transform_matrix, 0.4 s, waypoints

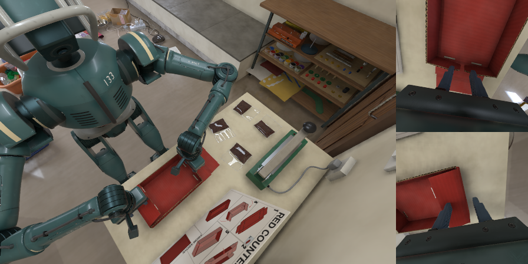R 403 -120 86, 0 3 -100, -2 -100 -3, 50. L 410 132 62, 2 0 -100, -100 3 -2, 37. Base. Camera 597 -31 779, -34 36 -87, 69 73 3
right matrix: 1.000 -0.023 0.000 0.403 -0.023 -0.999 0.034 -0.120 -0.001 -0.034 -0.999 0.086; gripper: 0.050
left matrix: -0.028 -0.999 0.020 0.410 -1.000 0.028 0.004 0.132 -0.005 -0.020 -1.000 0.062; gripper: 0.037
base: 0.000 0.000 0.000

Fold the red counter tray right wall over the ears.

right matrix: 1.000 -0.022 -0.006 0.403 -0.022 -1.000 -0.005 -0.117 -0.006 0.005 -1.000 0.078
left matrix: -0.032 -0.999 0.003 0.409 -0.999 0.032 0.006 0.132 -0.006 -0.003 -1.000 0.055; gripper: 0.039
base: -0.001 0.000 0.000
